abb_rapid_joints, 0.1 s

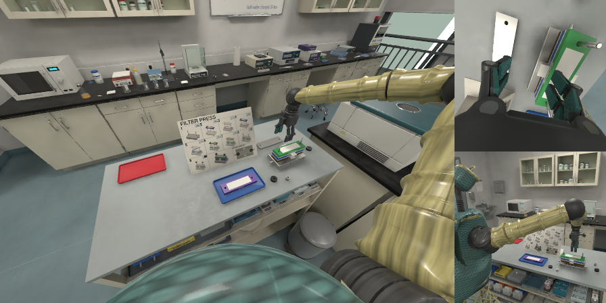R joints 132 56 27 95 -68 -64 -79, 741 -510 136, 1 0 -100, -98 -19 -1, 76. Torso joints 684. Base. Head -14 44. Camera 130 -21 687, 70 -17 -70, -24 -97 0
MoveAbsJ [132.2,55.6,27.5,95.3,-68.3,-63.9,-78.9], vmax, fine, tool0;
g_MoveTo 75.9;
Set_torso [684.5];
Set_base [0.0,0.0,0.0];
Set_head [-13.8,44.0];

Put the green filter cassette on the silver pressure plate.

MoveAbsJ [139.7,59.7,23.9,101.0,-70.2,-67.3,-77.4], vmax, fine, tool0;
